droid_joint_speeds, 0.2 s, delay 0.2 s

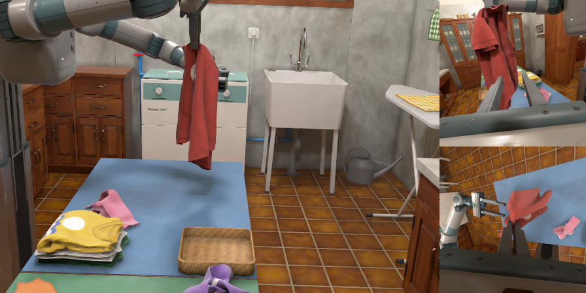R joints 101 31 -79 109 -71 77 -81, 531 -1 1311, -1 43 -90, -30 -86 -41, 5. L joints 60 52 -80 87 -18 70 -104, 533 143 1125, -29 -95 -8, -96 29 0, 46. Torso joints 869. Base. Camera 614 -1608 1476, 0 96 -30, 100 1 3

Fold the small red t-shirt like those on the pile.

[-0.01, 0.01, 0.01, 0.00, 0.01, 0.00, -0.03, 0.95, 0.00, 0.00, 0.00, 0.00, 0.00, 0.00, 0.00, 0.64, 0.000, 0.000, 0.000, 0.00]
